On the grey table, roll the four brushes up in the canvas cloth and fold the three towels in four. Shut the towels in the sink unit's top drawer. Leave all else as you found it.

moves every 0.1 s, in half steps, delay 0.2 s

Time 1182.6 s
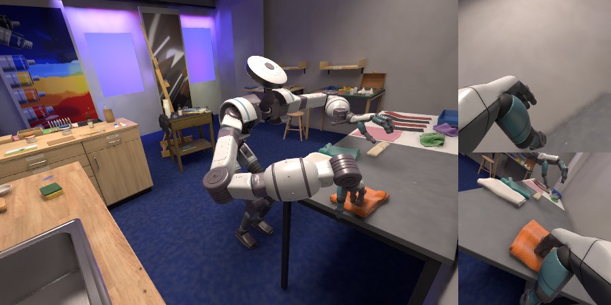C524 R610645412501600500581499559099t521498653i530618654m506617654e485615422 L688605497539564434467577555069t521487653i530397655m505397654e690586659

R492504493
R485504487i501500500
R479504482500500502500
R477502480
R477502480
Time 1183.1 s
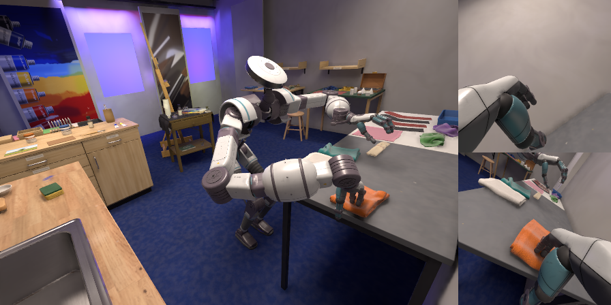C524 R607645411501600500580499559101t521498653i530619654m506620654e484615422 L688605497539564434467577555069t521487653i530397655m505397654e690586659

R477504480i500498501m500498501
R477504480m500497501
R477502480i500497501
R477502480m500495500
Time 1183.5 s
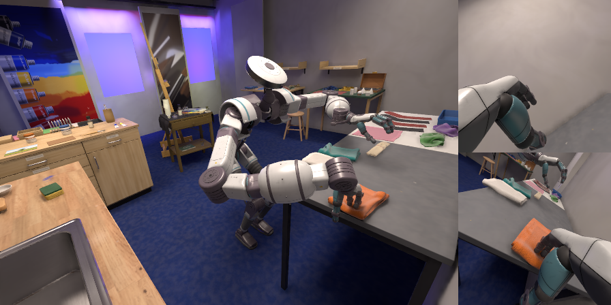C524 R603645407501600501580499560102t521498653i530620655m506621655e481614422 L688605497539564434467577555069t521487653i530397655m505397654e690586659

R479504482i500497500
R487504489i500497500m500495500
hold
hold
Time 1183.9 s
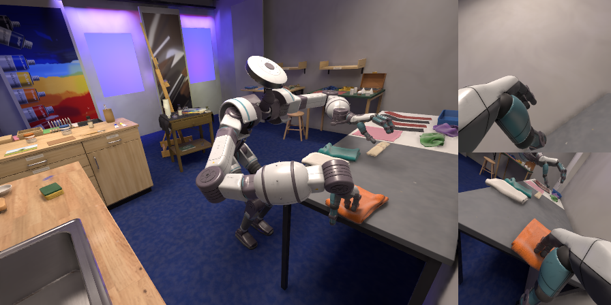C524 R599645404501600501580499559100t521498653i530618655m506619655e478614423 L688605497539564434467577555069t521487653i530397655m505397654e690586659

R498488498
R498474498e502482494
R498478498i499498500
Ri500501500m500500499
Rm500502500
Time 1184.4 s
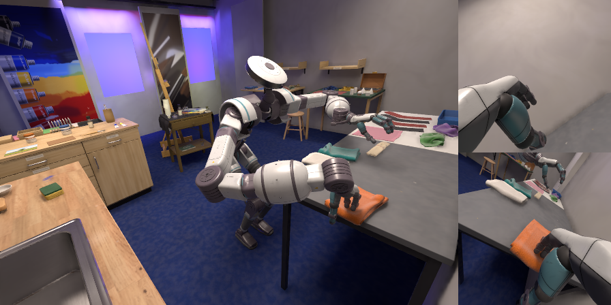C524 R599641404500600501580499559098t521498653i530616655m506615655e478612422 L688605496539564434467577555069t521487653i530397655m505397654e690586659

hold
R500500500500500498500t500502500i500499500m500498500
R500504500507500488500t500506500i500495500m500493500
R498508498516500479500t500509500i500492500m500490500
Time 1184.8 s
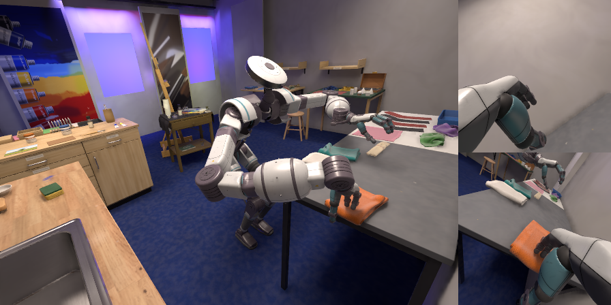C524 R599641404500600500580500559099t521498653i530617655m506617655e478612422 L688605497539564434467577555069t521487653i530397655m505397654e690586659

R498512498520500473500t500510500i500490500m500489500
R500512498520502473500t500511500i500490500m500489500
R500512498520502473500t500511500i500490500m500495500
R502512498520502471500t500504500i500496500m500495500
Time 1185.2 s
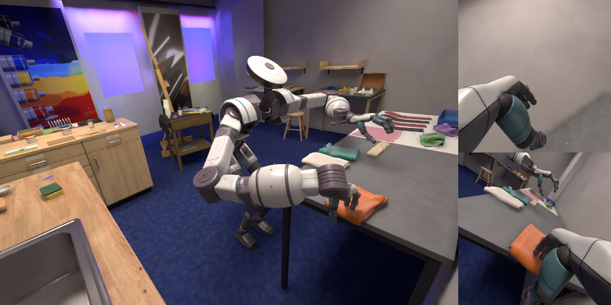C524 R600642404512599509579485559080t522507653i530609655m506606655e475616424 L688605497539564434467577555069t521487653i530397655m505397654e690586659

R502512498518502471500t500503500i500496500
R502512500518502473500t500501500m500499500e485534519
R502512500520500473500t500510499i500492499m500497499e489534519
R504512500520500473500t500501500i500499500m500499500
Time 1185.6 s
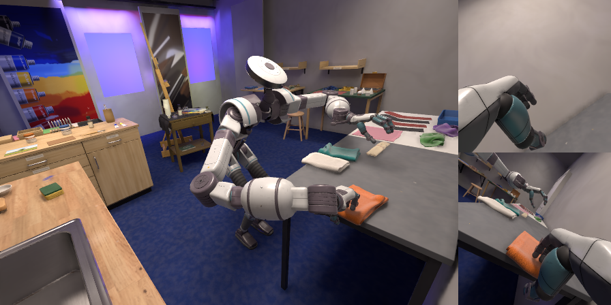C524 R601645404534591523574459553063t522516653i530600655m506599655e469625429 L688605497539564434467577555069t521487653i530397655m505397654e690586659

R506514500520502471500t500499500
R506512502520502471500m500501500
R506512502520502473500t500499500
R506512502520500473500
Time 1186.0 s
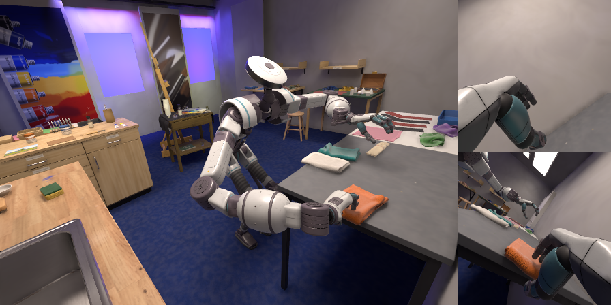C524 R602646405549580534565440546058t521519653i530597655m506598654e469631432 L688605497539564434467577555069t521487653i530397655m505397654e690586659

R506516502520500473500
R504518500518502473500
R504518500518502473500e529570540
R504518500520502471500e543582549
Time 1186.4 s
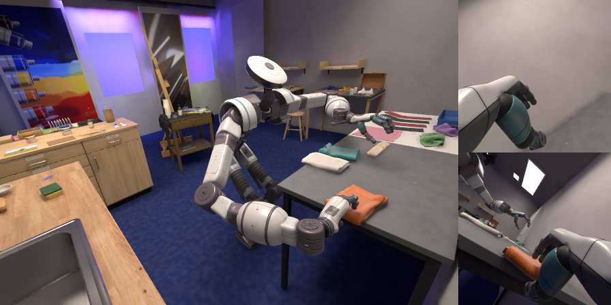C524 R604648406566561545550421535060t521518653i530598655m506598654e472645439 L688605497539564434467577555069t521487653i530397655m505397654e690586659

R504518502520500471500e552582552
R504516502518500475500e553572550
R504510502511500485500
R504504502504500494500
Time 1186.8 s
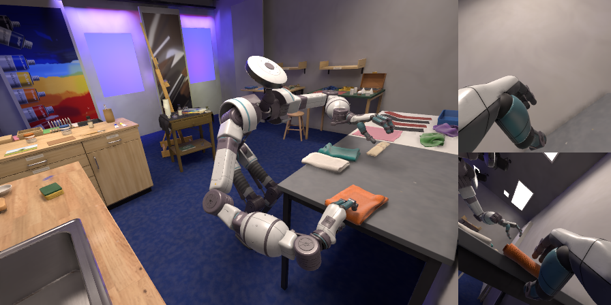C524 R605650406577540551533408522060t521518653i530598655m506598654e482661449 L688605497539564434467577555069t521487653i530397655m505397654e690586659

hold
hold
hold
hold
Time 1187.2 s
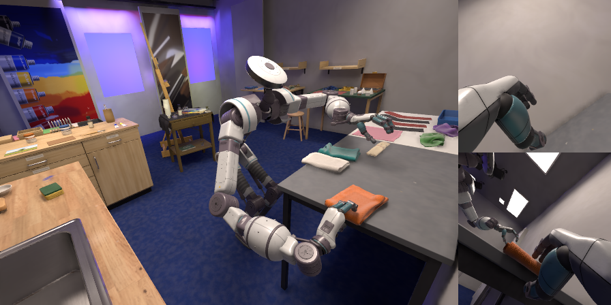C524 R606651407578534552529406519060t521518653i530598655m506598654e483663451 L688605497539564434467577555069t521487653i530397655m505397654e690586659

R504482504e510508507
R508466507e517514511
R508460507
R504464504
R502470500
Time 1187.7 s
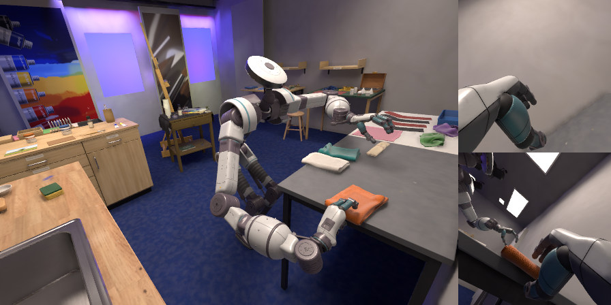C524 R607648407578534552529406519060t521518653i530598655m506598654e485665452 L688605497539564434467577555069t521487653i530397655m505397654e690586659

R502476502
R504482504
R506486506
R510490507
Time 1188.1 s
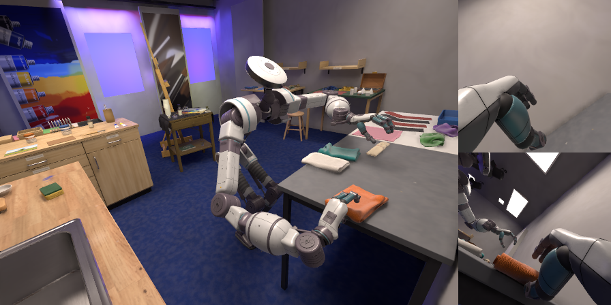C524 R608641408578535552529406519060t521518653i530598655m506598654e485664451 L688605497539564434467577555069t521487653i530397655m505397654e690586659

R513494509
R513498511
R513500509
R508500507
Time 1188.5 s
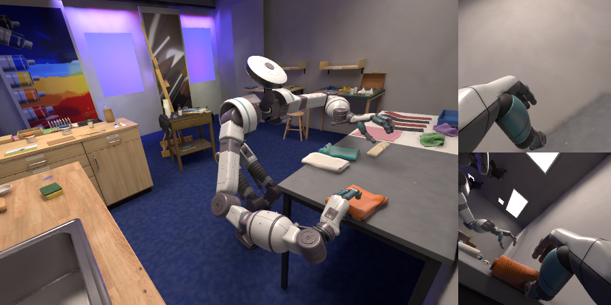C524 R610639410578535552529406519060t521518653i530598655m506598654e487664451 L688605497539564434467577555069t521487653i530397655m505397654e690586659

hold
R500500500
hold
hold
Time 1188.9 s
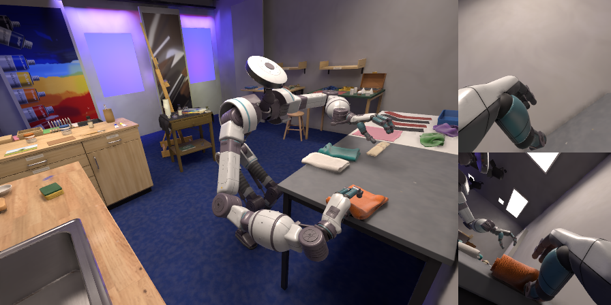C524 R611639411578535552529406519060t521518653i530598655m506598654e487665452 L688605497539564434467577555069t521487653i530397655m505397654e690586659

R504500502495500508500t500502500i500498500m500499500
R506500504491500513500t500505500i500495500m500495500
R506500504489500517500i500495500e478470474
R504502504487500519500t500504500i500494500m500495500
R504502502487500519500t500504500i500494500m500496500
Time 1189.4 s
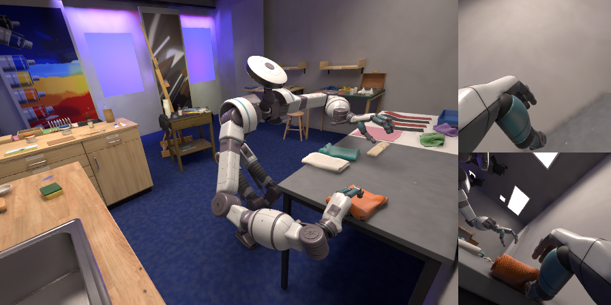C524 R612639411576540551533408522056t522520653i530596655m506596654e486663450 L688605497539564434467577555069t521487653i530397655m505397654e690586659

R504504502489500519500i500494500m500496500
R504504502489500519500t500504500i500494500m500496500
R504502502487500519500t500504500i500494500m500496500
R504502502487500519500t500504500i500494500m500496500
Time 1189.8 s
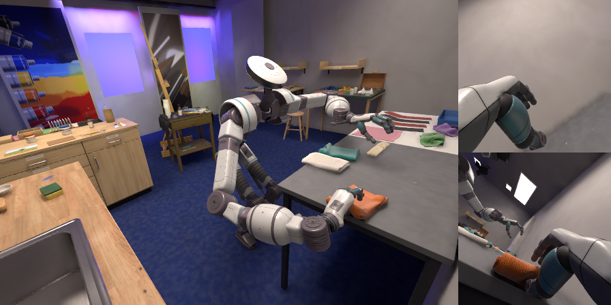C524 R612641411569556546547417531043t522525653i530587655m506590654e481655444 L688605497539564434467577555069t521487653i530397655m505397654e690586659

R504502502487500517500t500504500i500494500m500496500
R502504502489500517500t500504500i500494500m500496500
R502502502489500517500t500504500i500494500m500496500
R500502500491500511500t500504500i500494499m500496500
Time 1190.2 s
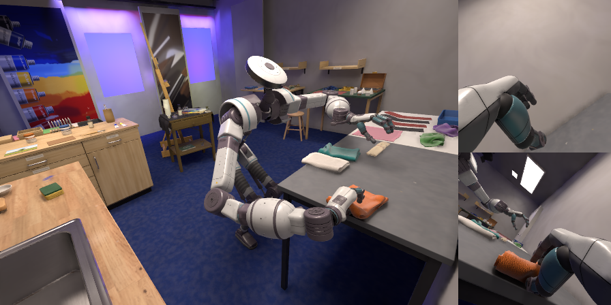C524 R613642412561567541556426537033t522529653i530580655m506585654e480651441 L688605497539564434467577555069t521487653i530397655m505397654e690586659

R498504498t500505500i500494499m500496500
R496506498t500505500i500494500m500496500
R496504498t500505500m500496500
R496504498t499505500i500495500m500496500
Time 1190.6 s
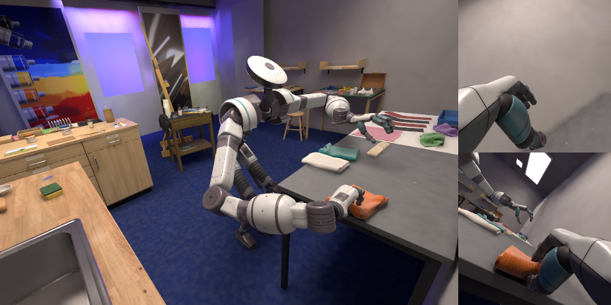C524 R612643412555575537562433542023t522533653i530573654m506580654e479647438 L688605497539564434467577555069t521487653i530397655m505397654e690586659

R496504498t499506500i500494500m500496501
R496504498t500507499i500493499m500496500
R496504498t500508500i500492499m500495500
R498504498t500503499i500496499m500494500
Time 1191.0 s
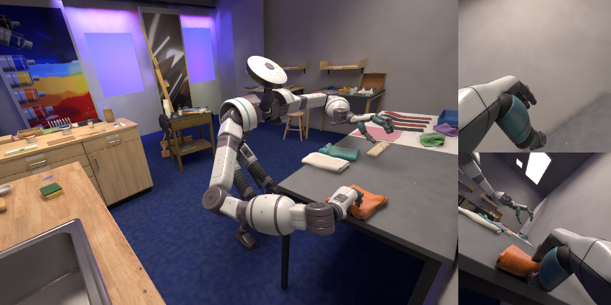C524 R611644411556574537562433541013t521537654i530568656m506575655e479647439 L688605497539564434467577555069t521487653i530397655m505397654e690586659

Rm500495500
Rm500494500
Rm500494499
Rm500493499
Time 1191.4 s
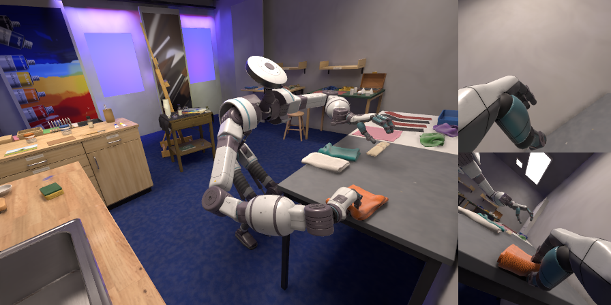C524 R611644411556574537562433541010t522537654i530567656m506569655e479647439 L688605497539564434467577555069t521487653i530397655m505397654e690586659

Rt500505499i500496499m500498499
Rt501516496i499489496m500496497
Rt502526492i499482493m501492496
Rt503534488i498478490m501489494
hold
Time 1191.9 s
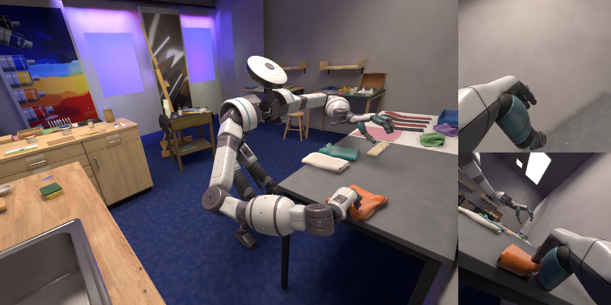C524 R611644411556574537562433541007t522538654i530565655m506566655e479647439 L688605497539564434467577555069t521487653i530397655m505397654e690586659

hold
R500498500e494490496
R502486500498500506500i494480491m501489495e497480488
R506470502493500510500t502533488
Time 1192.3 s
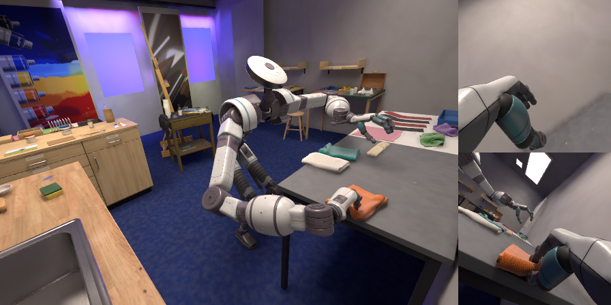C524 R611644411555574537562433541005t523539654i535563655m506565655e478647438 L688605497539564434467577555069t521487653i530397655m505397654e690586659

R510464505491500513500i496479491
R510462505491500513500i499477490
R508462503491500513500t504534488m501489495
R508464505491500513500
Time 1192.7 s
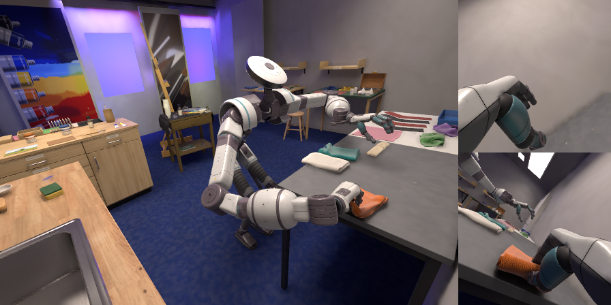C524 R612639411550580534567440544005t521539654i527564655m506564654e479642435 L688605497539564434467577555069t521487653i530397655m505397654e690586659

R512458507491500511500
R517454511491500511500t503535487
R519448513493500512500m500489494e522460476
R519450513493500512500e524458476
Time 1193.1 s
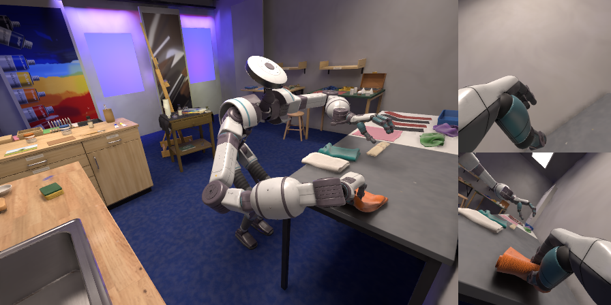C524 R614631412542586528572449548005t522538654i530563655m507564655e481636431 L688605497539564434467577555069t521487653i530397655m505397654e690586659

R519450511491500511500
R519450511491500511500i498478490
R521450514491500511500
R521452514493500512500
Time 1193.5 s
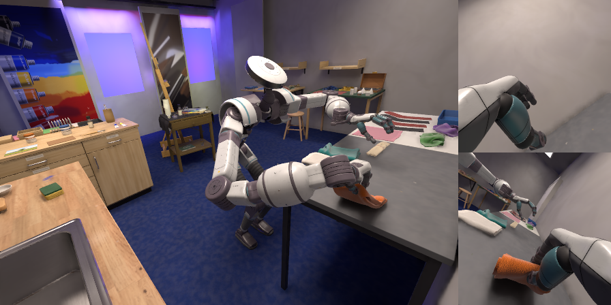C524 R618621414534591523576459550005t522538654i530563655m507564655e486628426 L688605497539564434467577555069t521487653i530397655m505397654e690586659

R521454514493500510500
R521458516493500510500
R523460518493500508500
R523460518495500508500
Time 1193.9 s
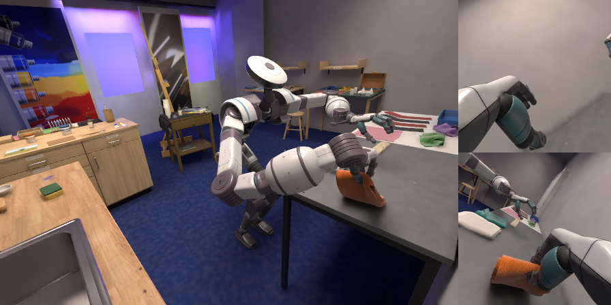C524 R622611417527595518579467552005t522538654i531563655m507563655e493620422 L688605497539564434467577555069t521487653i530397655m505397654e690586659

R525462518495500508500
R525460518495500508500e537462489
R523462518493500508500
R523460518493500508500
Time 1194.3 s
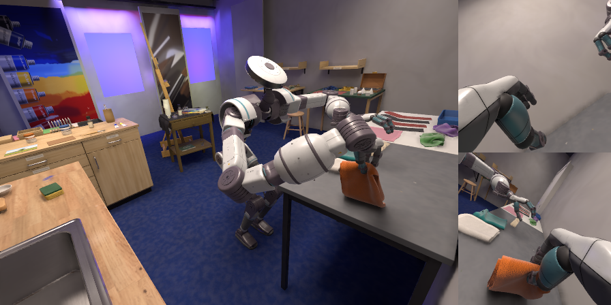C524 R627602421521597514581475553005t522538654i531563655m507563654e503612420 L688605497539564434467577555069t521487653i530397655m505397654e690586659

R523462520495500508500
R523462518495500508500
R515462513496502506500
R507462511498506504500
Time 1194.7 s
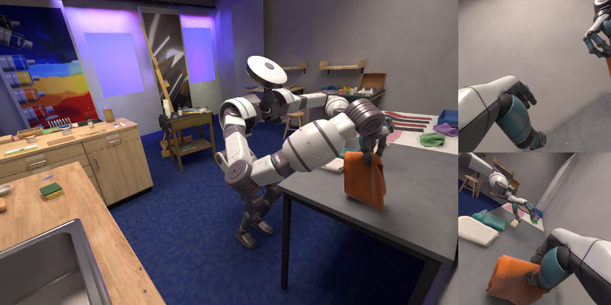C524 R631595424516598511582481554005t522538654i531563655m507563654e509607418 L688605497539564434467577555069t521487653i530397655m505397654e690586659

R501462510498508502500
R501464510498508502500
R503464510498508502500
R501468510498510504500
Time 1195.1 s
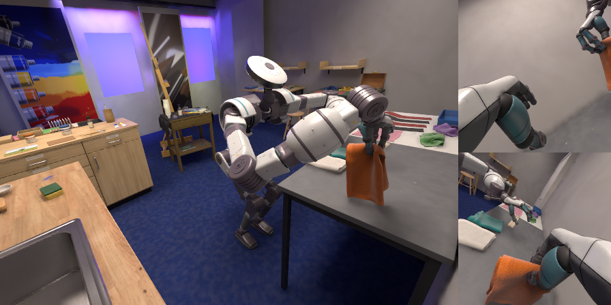C524 R632588426513599508585484551005t522538654i531563655m507563654e513602417 L688605497539564434467577555069t521487653i530397655m505397654e690586659

R489476509500516502500
R475488506500522500500e458490495
R468494504500526498500e444494496
R468492504500528498500
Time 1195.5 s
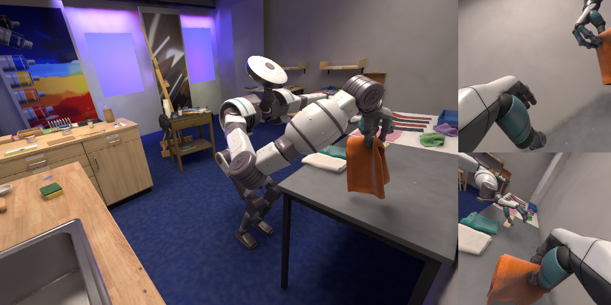C524 R632582428512599506589486543005t521538654i531563655m507563654e513597417 L688605497539564434467577555069t521487653i530397655m505397654e690586659

R469492506500528498500
R469496506500528498500
R469496506500528498500
R468496504502526500500
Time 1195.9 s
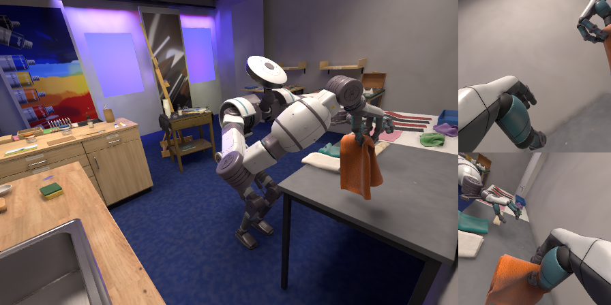C524 R625581429514599503596485524004t521538654i531562655m507563654e502596416 L688605497539564434467577555069t521487653i530397655m505397654e690586659

R469494506502526500500
R469494506500528500500
R469494506500528500500
R469494506500526500500
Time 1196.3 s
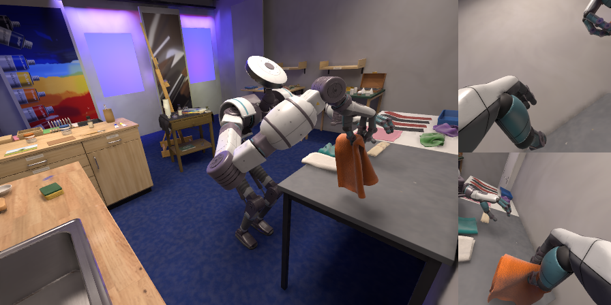C524 R618580430515599500599485502004t520538654i531562655m507563654e491595417 L688605497539564434467577555069t521487653i530397655m505397654e690586659

R470496504500528498500
R469496506500528498500
R469496506500528500500e468482504
R471494506500526500500
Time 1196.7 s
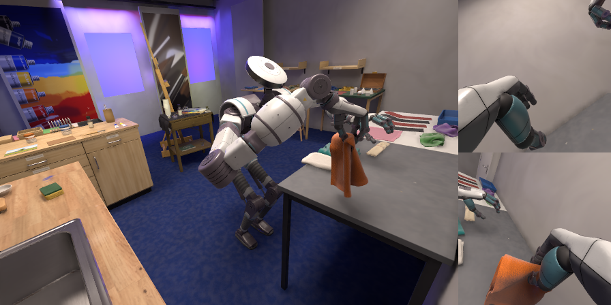C524 R611579430516599497597483481004t519538654i531562655m507564655e483593418 L688605497539564434467577555069t521487653i530397655m505397654e690586659

R471494506500526500500
R469494506500528500500
R470494504500528500500
R472496504500526500500
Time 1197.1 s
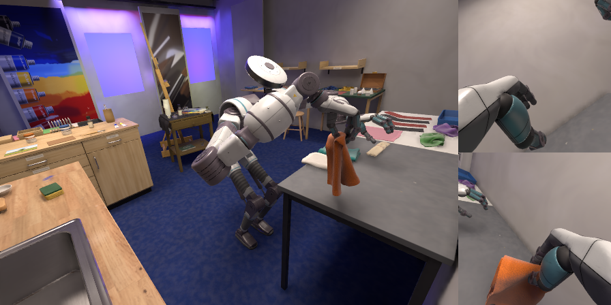C524 R605578431516599494591483463004t519538654i531562655m507564655e478590418 L688605497539564434467577555069t521487653i530397655m505397654e690586659

R484498503500516500500
R494498502
hold
hold
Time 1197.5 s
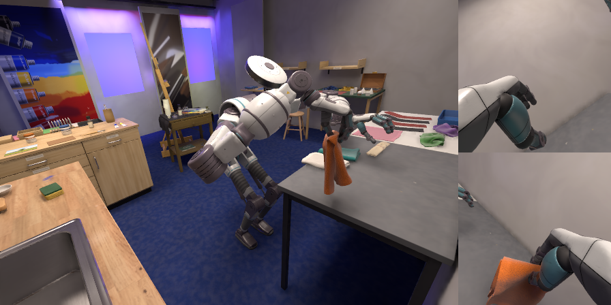C524 R601577432515598491586482452004t518538654i531562655m507564655e476588419 L688605497539564434467577555069t521487653i530397655m505397654e690586659

hold
hold
hold
hold
